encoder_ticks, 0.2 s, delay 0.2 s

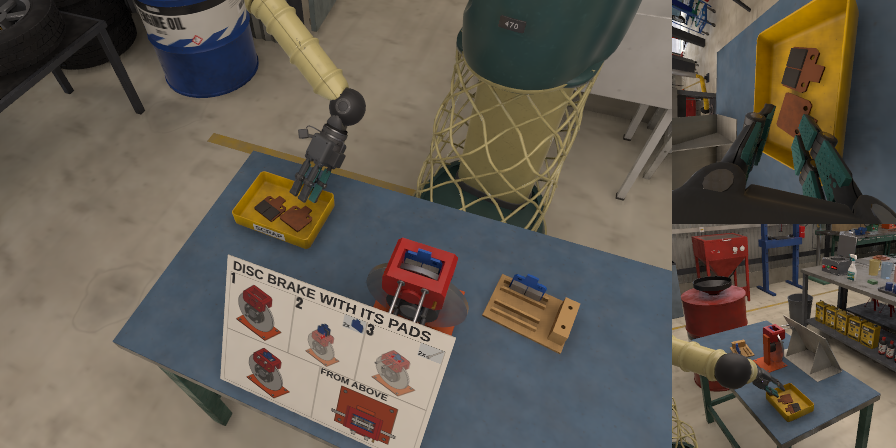R joints 96 56 49 129 -161 -67 18, 674 -272 77, 70 -11 -71, -70 10 -71, 34. Torso joints 688. Base. Camera 1232 271 976, -46 -38 -80, -57 82 -6
3145,2690,2611,3510,216,1291,2255,34,688,0,0,2048

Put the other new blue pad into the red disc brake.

3117,2597,2714,3539,391,1083,2388,34,691,0,0,2048
